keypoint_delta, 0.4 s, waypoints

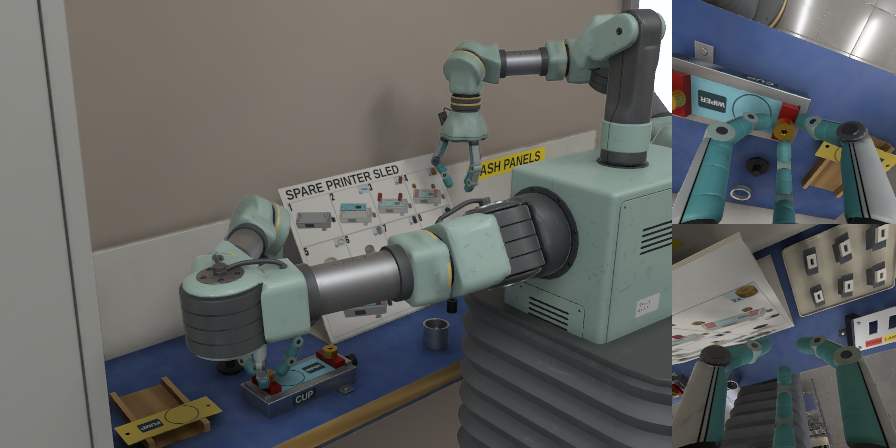R 256 451 1601, 0 100 0, 99 0 -16, 35, tips 0 -25 146, 22 12 147, -22 13 147. L -113 614 1106, 1 100 0, -5 0 -100, 33, tips 0 25 146, 21 -12 147, -21 -12 146. Base. Camera 672, 0 32 95, 100 1 0

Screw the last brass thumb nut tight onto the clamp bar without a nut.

R500500500504500500495500501t500500500i500500500m501500499 L500500500503500504498500495t500497500i497502500m503502500 B500500500
